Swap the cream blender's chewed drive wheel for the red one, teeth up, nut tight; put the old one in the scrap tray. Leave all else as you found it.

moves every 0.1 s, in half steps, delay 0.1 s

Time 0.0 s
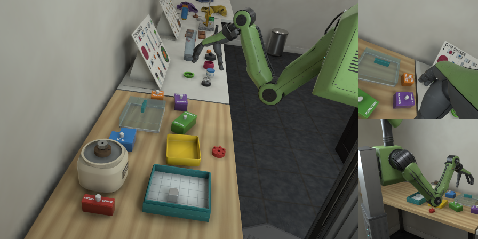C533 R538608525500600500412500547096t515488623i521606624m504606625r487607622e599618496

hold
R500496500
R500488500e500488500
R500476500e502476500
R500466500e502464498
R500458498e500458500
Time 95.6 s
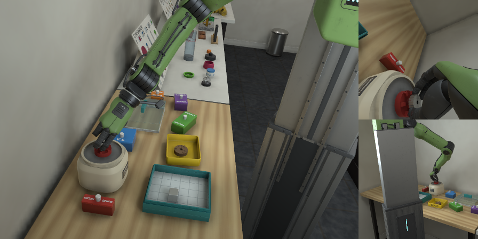C533 R457635421452587509477498403023t516528624i524566625m506566625r490541563e517546485

R498498496495538488500t501514497i499495499m500493498
R493498495488566481500t502515496i499494499m499492497r500500497
R491500495484592475500t502514496i499495499
R492498497480604478500t502513497m500494498r500501497
R492498499478606482500t502512497i500496499
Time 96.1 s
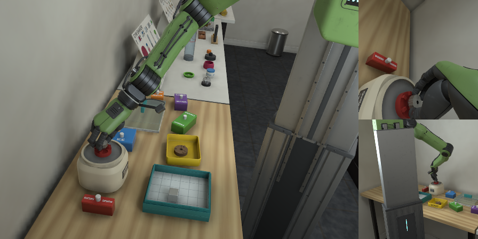C533 R456635420471594520437497423022t515528624i523564625m506565625r490541559e518550482

R492498501477606488500t502511497m500495498r500501498
R494500503475606492500t502510498i500497499r500501499
R496500502476606496500t503508498m500496499r500501499
R496498504478606500500i499498499
R498498504480608504500t503507498i499497499
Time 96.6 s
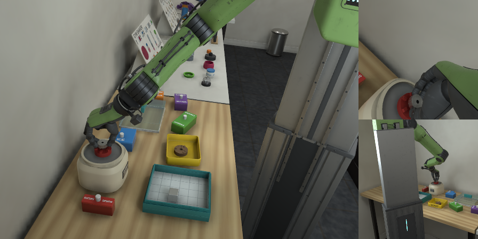C533 R456635420499599512400498509022t514528624i524565625m506565625r490542556e520561471

R500500502483606508500t503508498
R500500502485606513500t502510498i499495499m500495499
R502500502488608517500t503513497i499494499m500493498
R504500500492608521500t503514496i499494498
R504500498496606524500t503513496
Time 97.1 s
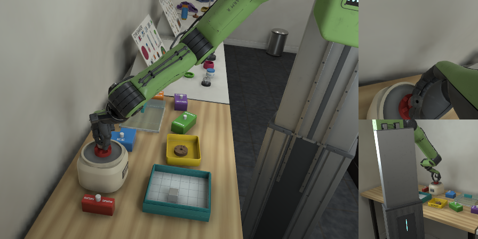C533 R456635421493600498451499587022t515528624i523565625m506565625r490543556e519569454

R504500498501606530500t502510497i499495498m500495498
R504500496505602534500t502509498
R503500494507580530500t502511497
R504500496506550520500t502510498
R500500500500510504500t500503500i500498500m500498500
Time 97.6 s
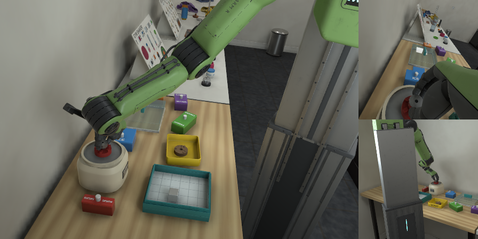C533 R456635420472595514538497593022t516528624i524566625m507565625r490543556e514570434

R498500502497474490500t500499500i500501500m500501500
R497498506494436476500t500498500i500502500m500502500
R495498507495408468500t499496500i500503500m500503500
R495500507497396468500t499496500i500504500m500504500
R496500502501394472500t499494500i500505500m500506500r500499504
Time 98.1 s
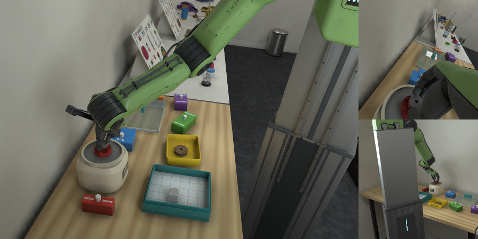C533 R456635420480598504506497600027t516526624i524568625m506567625r490543556e516571442

R496500500506394477500r500498506
R498498498510394481500t500497500r500497507
R498500496515394485500i500501500r500499505
R500502496517394488500r500500504
R502502496519394492500
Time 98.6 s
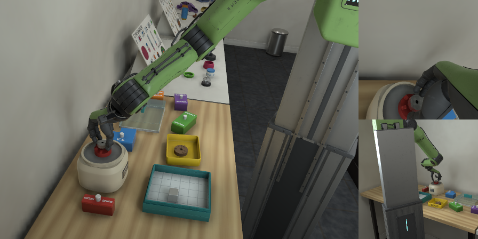C533 R456635420500600502421499561038t515520624i524573625m506573625r490540563e519566461

R504500496522394498500
R504500496522396502500
R506502495523396506500
R506502497523394510500
R506502499521394514500t500505500i500496500m500496500
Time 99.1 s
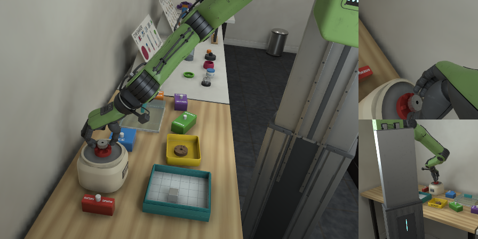C533 R456635420491598520405497469038t515520624i524573625m506573625r490540566e519557476

R508502501522394520500
R508502503518400524500t500505500i500496500m500496500
R508500503512422521500t500504500i500496500m500496500
R504500502507450515500t500504500i500496500m500496500
R500500500500490504500i500498500m500499500
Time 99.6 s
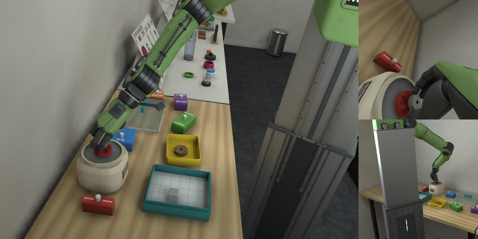C533 R457635420457589513465497406028t515525624i524569625m506568625r490540566e517547484

R498500498495528490500t500508498i500497499m500498499r500500498
R493500495490566481500t500509498m500498499r500500497
R491500495484592475500t501511497i499495499m500495499
R494498497478604478500t502512497i499495499m500495499r500500497
R492498499476606482500t503513497r500500497
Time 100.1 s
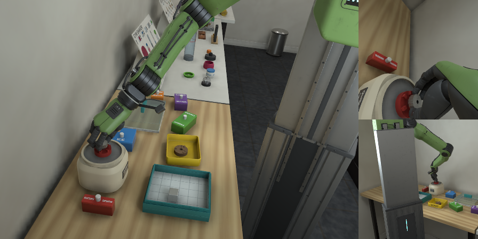C533 R456635420471593520437497423023t514528624i524566625m506566624r490540563e518550482

R492498499477606488500t503513496i499493498m499494498
R494498501477608492500t503515496r500501498
R494498501478608496500t503516496i499492498m500493498r500501498
R496498502478608500500t503517495
R498498502480606506500
